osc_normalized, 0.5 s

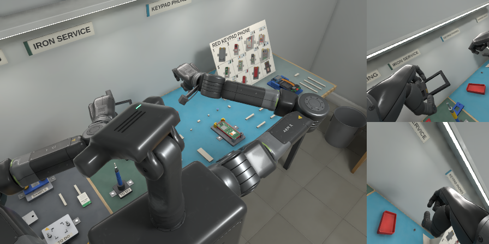R 480 -398 1089, 52 -20 -83, 85 7 52, 4, tips 18 34 106, 18 61 108, 7 44 74, -10 40 66, -21 39 59. L 440 -101 1134, 48 -38 -79, -76 26 -59, 27, tips 17 -19 107, 16 -78 108, 6 -45 62, -10 -43 56, -22 -42 51. Base. Camera -201 131 1743, 55 -44 -71, -62 -78 1

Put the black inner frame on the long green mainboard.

[0.000, 0.010, 0.004, -0.006, 0.000, 0.000, 0.93, 0.000, 0.000, 0.000, 0.000, 0.000, 0.000, 0.000, 0.000, 0.000, 0.000, 0.000, 0.000, 0.000, 0.000, 0.000, 0.000, 0.010, 0.001, -0.005, 0.000, 0.000, 0.75, 0.000, 0.000, 0.000, 0.000, 0.000, 0.000, 0.000, 0.000, 0.000, 0.000, 0.000, 0.000, 0.000, 0.000, 0.000, 0.000, -0.302, 0.002]
